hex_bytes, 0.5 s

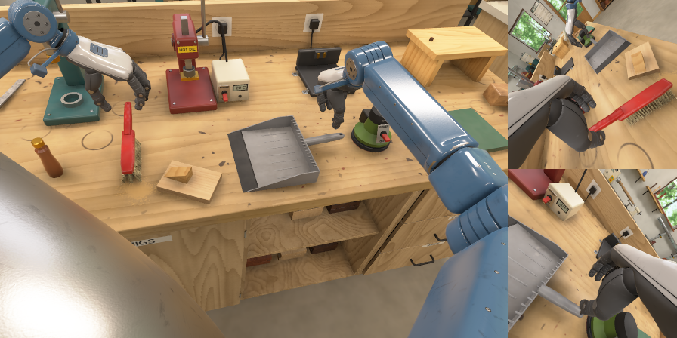R 271 607 770, 18 98 4, -23 0 97, 62, tips 21 25 176, 30 108 178, 6 108 178, -18 109 173, -39 112 155. L -335 582 737, -2 99 13, -97 1 -24, 63, tips 21 -24 176, 30 -108 178, 5 -109 178, -18 -109 173, -39 -112 155. Camera 706, 5 75 66, 100 -6 0

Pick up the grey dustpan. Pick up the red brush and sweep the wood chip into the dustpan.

9A566879C8008008008B08008008008008008008008008008008008008008008008068027F58008008008A2800800800800800800800800800800800800800800800
